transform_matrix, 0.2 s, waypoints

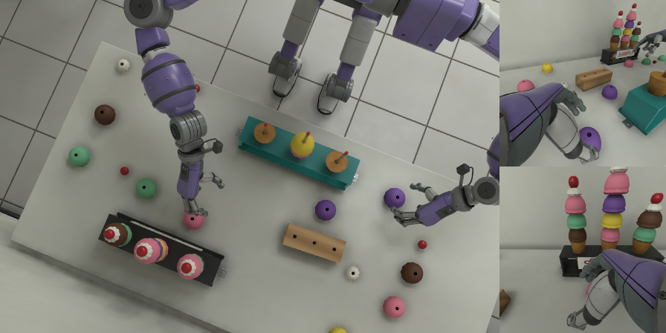R 633 -121 851, 12 56 -82, 98 -21 0, 66, tips 15 7 124, 23 87 125, 7 88 125, -10 40 66. L 444 355 815, -15 -55 -82, -96 26 0, 66, tips 15 -6 124, 24 -87 125, 6 -88 125, -10 -40 67. Base. Camera 695 16 2256, -12 -5 -99, -37 93 0
right matrix: 0.177 0.977 0.121 0.633 0.802 -0.214 0.558 -0.121 0.571 -0.002 -0.821 0.851; gripper: 0.066; thumb: 0.015 0.007 0.124; index: 0.023 0.087 0.125; middle: 0.007 0.088 0.125; ring: -0.010 0.040 0.066
left matrix: -0.212 -0.965 -0.154 0.444 -0.790 0.262 -0.555 0.355 0.576 0.004 -0.818 0.815; gripper: 0.066; thumb: 0.015 -0.006 0.124; index: 0.024 -0.087 0.125; middle: 0.006 -0.088 0.125; ring: -0.010 -0.040 0.067
base: 0.000 0.000 0.000

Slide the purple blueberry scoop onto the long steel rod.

right matrix: 0.309 0.925 0.223 0.662 0.757 -0.381 0.531 -0.141 0.576 0.005 -0.818 0.832; thumb: 0.015 0.006 0.124; index: 0.023 0.088 0.125
left matrix: -0.212 -0.965 -0.154 0.444 -0.789 0.262 -0.555 0.355 0.576 0.004 -0.817 0.815; middle: 0.006 -0.087 0.125; ring: -0.010 -0.039 0.066
